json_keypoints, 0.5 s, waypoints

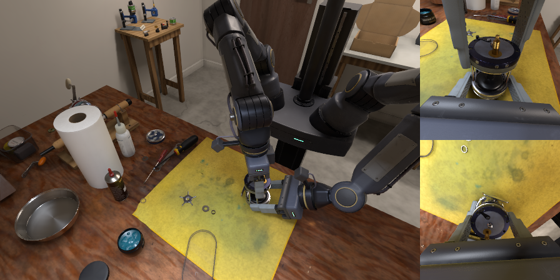R 529 37 77, -2 18 -98, -81 -58 -9, 69. L 527 51 21, 17 -84 -51, -98 -19 -2, 69. Base. Camera 912 147 594, -60 -41 -69, -56 83 0
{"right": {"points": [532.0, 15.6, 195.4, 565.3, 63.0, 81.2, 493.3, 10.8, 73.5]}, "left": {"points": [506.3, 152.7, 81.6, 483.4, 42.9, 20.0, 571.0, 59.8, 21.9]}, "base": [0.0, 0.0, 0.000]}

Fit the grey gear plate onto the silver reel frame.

{"right": {"points": [532.2, 14.9, 201.0, 561.2, 59.5, 86.4, 497.1, 13.0, 79.6]}, "left": {"points": [505.8, 153.1, 79.7, 487.6, 44.3, 18.0, 565.6, 59.4, 19.5]}}
